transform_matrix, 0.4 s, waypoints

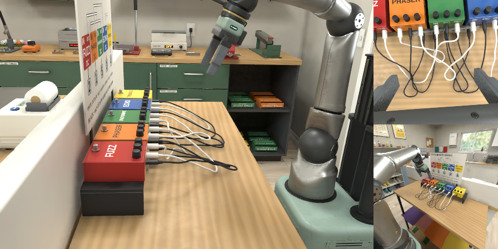R 420 113 254, 42 0 -91, 0 -100 0, 110. Camera 536 941 409, -7 -93 -35, -100 7 3
matrix: 0.909 0.003 0.417 0.420 0.002 -1.000 0.002 0.113 0.417 -0.001 -0.909 0.254; gripper: 0.110

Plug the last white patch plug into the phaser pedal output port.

matrix: 0.907 0.002 0.422 0.397 0.001 -1.000 0.002 0.105 0.422 -0.001 -0.907 0.253
